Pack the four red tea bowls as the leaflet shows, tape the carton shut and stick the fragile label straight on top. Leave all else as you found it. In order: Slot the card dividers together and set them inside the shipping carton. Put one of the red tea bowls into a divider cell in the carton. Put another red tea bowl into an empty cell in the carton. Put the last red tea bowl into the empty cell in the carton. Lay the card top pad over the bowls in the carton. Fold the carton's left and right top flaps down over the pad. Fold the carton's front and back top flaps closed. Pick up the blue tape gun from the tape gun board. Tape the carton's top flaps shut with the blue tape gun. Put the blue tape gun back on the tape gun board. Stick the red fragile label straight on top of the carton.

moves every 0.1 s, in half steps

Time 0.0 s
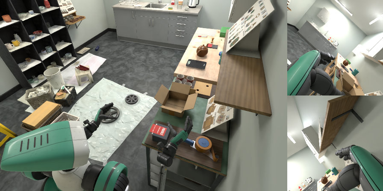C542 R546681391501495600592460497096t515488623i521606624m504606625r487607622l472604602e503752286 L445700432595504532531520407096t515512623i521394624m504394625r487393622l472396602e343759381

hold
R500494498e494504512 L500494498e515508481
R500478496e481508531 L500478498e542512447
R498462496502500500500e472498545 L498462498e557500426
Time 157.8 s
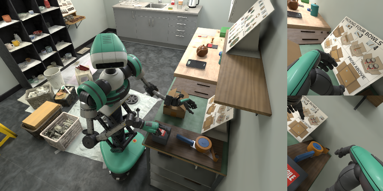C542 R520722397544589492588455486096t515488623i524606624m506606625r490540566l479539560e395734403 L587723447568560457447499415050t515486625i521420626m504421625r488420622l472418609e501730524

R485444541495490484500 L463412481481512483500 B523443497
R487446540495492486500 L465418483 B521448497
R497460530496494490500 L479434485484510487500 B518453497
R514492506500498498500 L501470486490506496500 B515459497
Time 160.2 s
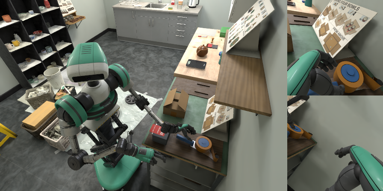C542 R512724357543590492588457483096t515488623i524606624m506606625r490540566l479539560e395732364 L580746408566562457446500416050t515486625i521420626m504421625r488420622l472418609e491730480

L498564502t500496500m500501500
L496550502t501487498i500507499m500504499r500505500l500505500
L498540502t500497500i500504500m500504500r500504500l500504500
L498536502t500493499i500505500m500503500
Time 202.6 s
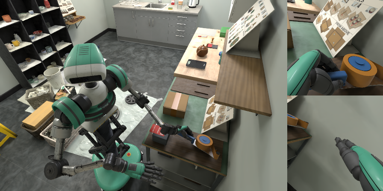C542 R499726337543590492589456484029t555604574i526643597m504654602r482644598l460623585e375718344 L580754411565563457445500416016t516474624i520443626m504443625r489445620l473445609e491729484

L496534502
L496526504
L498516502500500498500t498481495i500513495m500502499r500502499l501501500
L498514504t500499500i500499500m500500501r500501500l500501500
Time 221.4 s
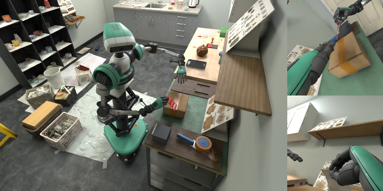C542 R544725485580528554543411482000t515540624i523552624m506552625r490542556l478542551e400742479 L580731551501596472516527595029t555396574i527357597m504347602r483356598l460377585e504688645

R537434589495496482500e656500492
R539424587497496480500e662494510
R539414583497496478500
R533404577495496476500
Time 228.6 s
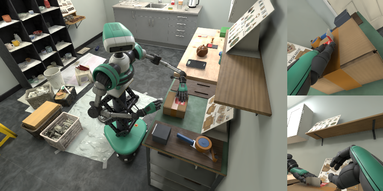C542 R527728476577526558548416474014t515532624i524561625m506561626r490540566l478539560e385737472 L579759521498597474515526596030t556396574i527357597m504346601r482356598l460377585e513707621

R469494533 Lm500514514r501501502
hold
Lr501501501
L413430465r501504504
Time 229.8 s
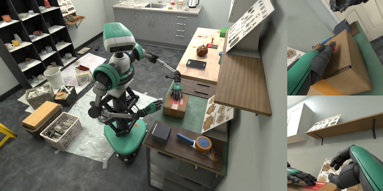C542 R528728476577527558549417474014t515532624i524561625m506561626r490540566l478539560e385737472 L566758523496593464513536592022t556396574i526362603m503356611r483356597l460377585e506708631

L391448462481526485500i501494494m503501502
L405454463485526485500m503500501
L413458461m504500501
L415458459489528486500m504500501
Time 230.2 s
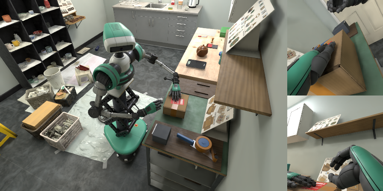C542 R528728476577527558549417474014t515532624i524561625m506561626r490540566l478539560e385737472 L564762522496592460513540591030t556396574i527356597m503347603r483356597l460377585e504710631

L413452459m504501502
Li500501501m504503503
Lm503503503
Lt499500500r499501502
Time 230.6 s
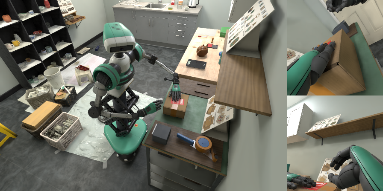C542 R528728476577527558549417474014t515532624i524561625m506561626r490540566l478539560e385737472 L564762522496592460513540591031t556396574i527355595m505345600r483354596l460377585e504711631

Li500502502m503505505
Li500503503m503506506
Lt501500501m503506507r500502503
L417440459491532486500t502501501
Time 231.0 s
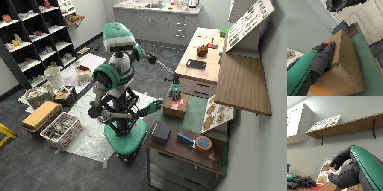C542 R528728476577527558549417474014t515532624i524561625m506561626r490540566l478539560e385737472 L564762522496592460513540591031t556396574i527355595m505345600r482354596l460377585e504711631

L419438459491538484500t499500501i500503504r500503503
L419436459491540484500t499500501m502507507r500505505
L417434459491540484500i500504504m502507507r500504504
L417434457491540482500i500504504m502507507r500502502
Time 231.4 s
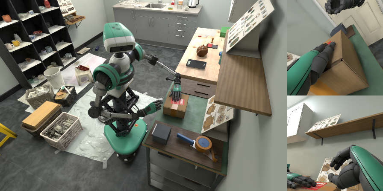C542 R528728476577527558549417474014t515532624i524561625m506561626r490540566l478539560e385737472 L566762522493591460521541589030t556396575i527356596m504346601r482355597l460377585e505712627

L417432457491542482500
L413432459i500504504m502507508
Li500504505r501502502
hold
Li500505505
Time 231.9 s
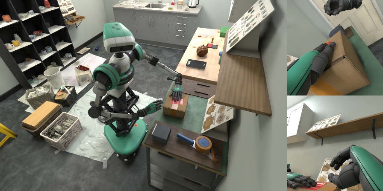C542 R528728476577527558549417474014t515532624i524561625m506561626r490540566l478539560e385737472 L567762522491591460524541588030t555396575i527356596m504346601r482355597l460377585e507713625

L407428459r500502503
L407414463i500505505
L411400463493530480500t500500499i500505506
L427394457493524480500i500505505r501501501
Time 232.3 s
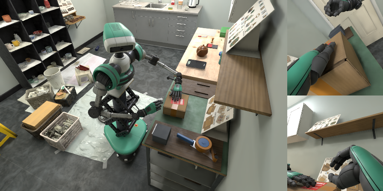C542 R528728476577527558549417474014t515532624i524561625m506561626r490540566l478539560e385737472 L566760522491592462524539589026t555396575i527360600m505350605r482357600l460377585e507711626

L446394450491518478500i500500501m502504504r500499498
L456398440489516478500i500496496m500503503r500498498
L454406438489516476500i500495495m499497497e562494386
L438418442m498494494
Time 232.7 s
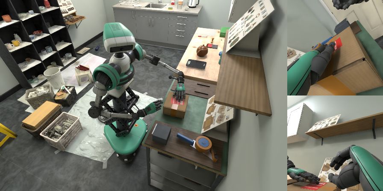C542 R528728476577527558549417474014t515532624i524561625m506561626r490540566l478539560e385737472 L574758520494594465515535592026t555396574i527358598m507352608r482355597l460377585e510710623

L424426447485528475500m498494494
L414430449m499498498
L414428449483532475500m499499498
L414422447m498500500r500503502
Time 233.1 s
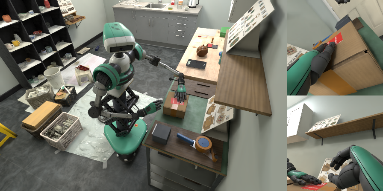C542 R527728476577527558549417474014t515532624i524561625m506561626r490540566l478539560e385737472 L576762519496593464514536592033t555396574i527354594m505343598r483353595l460377585e510711621

Lm498502502r500503503
Lt500500501i500504505m498504505
Li499505506r499503503l500501501
Lm498505506r499503504
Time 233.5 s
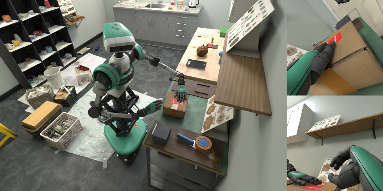C542 R527728476577527558549417474014t515532624i524561625m506561626r490540566l478539560e385737472 L576762519496593463515537592033t556396574i527354593m505343598r483353594l460377585e510712621

Lm498506507
L410410451i499505506m498507507r499503504
L410392455491530478500i499506507m498507508r499505505
L409374463493530480500r499505505
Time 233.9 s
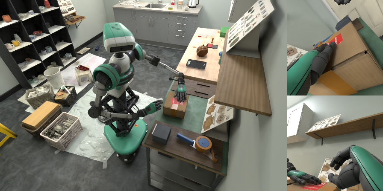C542 R528728476577527558549417474014t515532624i524561625m506561626r490540566l478539560e385737472 L576760520496593465514536592029t556396575i526358598m503347602r482356598l460377585e510711622

L413364481i500505505m499506506
L418364503489530478500i501500500m500501501r501499499
L421378529491528478500i501497497m501497497r501497498
L422398551493528480500i500496496m501496496e535478467
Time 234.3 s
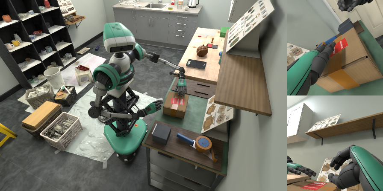C542 R528728476577527558549417474014t515532624i524561625m506561626r490540566l478539560e385737472 L577750530496594466513534593028t556396575i527358599m503349604r482355598l460377585e509706629

L420418567497528484500m501497497r500499499
L419434577500526488500i500499499
L419446587502524490500
L416458597506524492500r500501500
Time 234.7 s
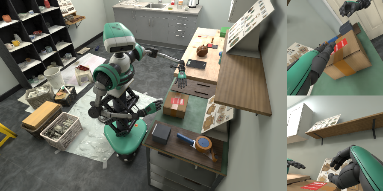C542 R528728476577527558549417474014t515532624i524561625m506561626r490540566l478539560e385737472 L580742548496594466513534593030t556396575i527356597m504347602r482357601l460377585e505697640

L416470609510522494500r500501500
L414478617510518498500r500501500e527500475
L409482625510516504500r500495494e525500477
L408484623510514506500e531510471
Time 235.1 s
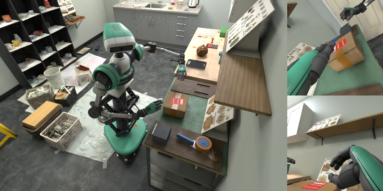C542 R528728476577527558549417474014t515532624i524561625m506561626r490540566l478539560e385737472 L582735567496594466514535593030t556396575i527356597m504347602r483359603l460377585e501687648

L407488591e535528461
Le542546451
Lr500501500
hold
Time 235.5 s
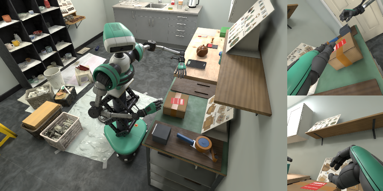C542 R528728476577527558549417474014t515532624i524561625m506561626r490540566l478539560e385737472 L582733570496594466515534593030t556396575i527356597m504347602r483360603l460377585e500684649

Lr499497496
hold
L404506547
L402508547508510506500r500496495
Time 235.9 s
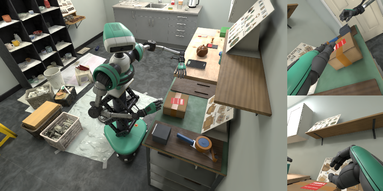C542 R528728476577527558549417474014t515532624i524561625m506561626r490540566l478539560e385737472 L582733571496594466514534593030t556396575i527356597m504347602r483359602l460377585e500684649

hold
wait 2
Rt500495500i500505500m500505500
Rt500489500i500511500m500511500
Rt500485500i500515500m500515500
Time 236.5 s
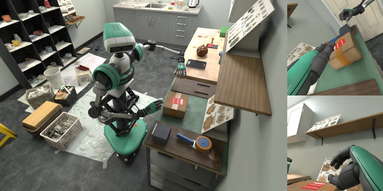C542 R528728476577527558549417474024t515527624i524566625m507567626r490540566l478539560e385737472 L582734571495594466514534593030t556396575i527356597m504347602r483358602l460377585e500683650

Rt500483500i500516500m500516500
Rt500487500i500512500m500512500
Ri500507500
hold
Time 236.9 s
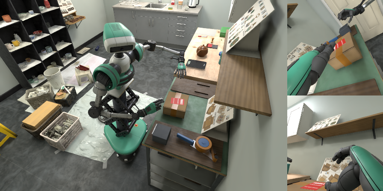C542 R528728476577527558549417474058t515510624i524583625m507583626r490540566l478539560e385737472 L582734571495594466514534593030t556396575i527356597m504347602r483358602l460377585e500683650

hold
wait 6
R459488535
R457488536
hold
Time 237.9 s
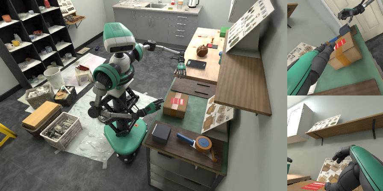C542 R527728476577527558549417474060t515509624i524584625m507584626r490540566l478539560e385737472 L582734570495594466514534593030t556396575i527356597m504347602r483358602l460377585e500683650

hold
hold
hold
hold
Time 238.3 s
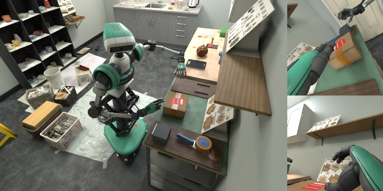C542 R527728476577527558549417474060t515509624i524584625m507584626r490540566l478539560e384737473 L582734570495594466514534593030t556396575i527356597m504347602r483358602l460377585e500683650

hold
hold
hold
